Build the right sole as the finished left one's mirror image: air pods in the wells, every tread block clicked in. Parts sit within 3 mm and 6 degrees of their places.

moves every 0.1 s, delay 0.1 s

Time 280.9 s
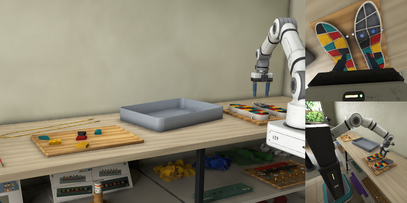C511 R653592793500600501599500515061e651497706

hold
hold
hold
B502500500
B508500500
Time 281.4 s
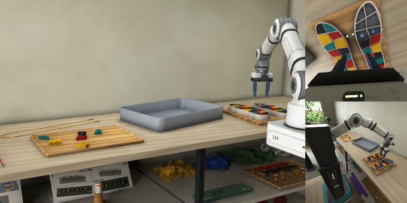C511 R653592793500600500599500515061e650497706

B517500500
B526500500
B535500500
B543500500
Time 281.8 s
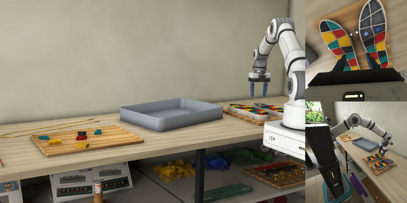C511 R646592789500600500599500515061e642497702

B549500500
B555500500
B560500500
B563500500
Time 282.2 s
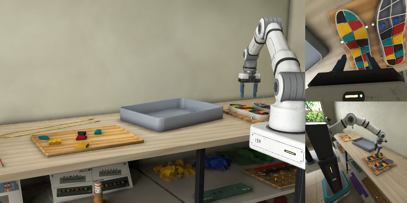C511 R628592779500600500599500515061e622497691

B564500500
B564500501
B563500501
B560500501
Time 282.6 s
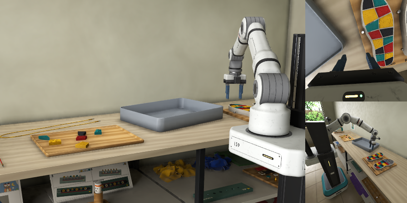C511 R605592766500600500599500515061e599497678

B555500501
B549500501
B542500501
B534500501
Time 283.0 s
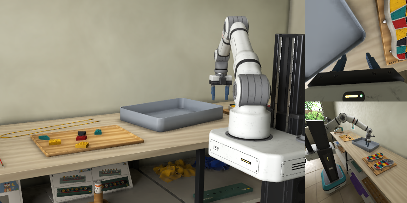C511 R587592757500600501599500515061e585497671

B525500501
B516500501
hold
hold
